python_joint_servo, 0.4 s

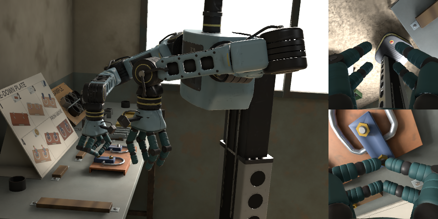R joints 61 31 -82 102 65 -88 31, 419 -75 33, 0 0 -100, 78 62 0, 4, tips 19 -10 109, 19 10 110, -19 6 108, -19 -6 107. L joints 3 105 -9 132 98 -76 158, 340 337 171, 0 1 -100, 47 -88 -1, 33, tips 19 25 131, 19 -25 131, -19 -25 131, -19 25 131. Torso joints 754. Base. Camera 591 1291 546, -28 -93 -24, -96 28 4
right.servo_j([1.068, 0.542, -1.431, 1.789, 1.127, -1.535, 0.549])
right.gripper.move(0.004)
right.move_thumb(0.019, -0.010, 0.109)
right.move_index(0.019, 0.010, 0.110)
right.move_middle(-0.019, 0.006, 0.108)
right.move_ring(-0.019, -0.006, 0.107)
left.servo_j([0.060, 1.837, -0.156, 2.312, 1.704, -1.333, 2.758])
left.gripper.move(0.033)
left.move_thumb(0.019, 0.025, 0.131)
left.move_index(0.019, -0.025, 0.131)
left.move_middle(-0.019, -0.025, 0.131)
left.move_ring(-0.019, 0.025, 0.131)
torso.move(0.754)
base.move(0.000, 0.000, 0.000)

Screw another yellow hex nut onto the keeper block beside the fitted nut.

right.servo_j([0.932, 0.556, -1.311, 1.871, 1.030, -1.624, 1.679])
right.gripper.move(0.000)
right.move_thumb(0.019, -0.005, 0.106)
right.move_index(0.019, 0.002, 0.105)
right.move_middle(-0.019, 0.002, 0.105)
right.move_ring(-0.019, -0.003, 0.105)
left.servo_j([0.058, 1.837, -0.152, 2.312, 1.703, -1.334, 2.758])
left.move_thumb(0.019, 0.024, 0.131)
left.move_middle(-0.019, -0.026, 0.131)
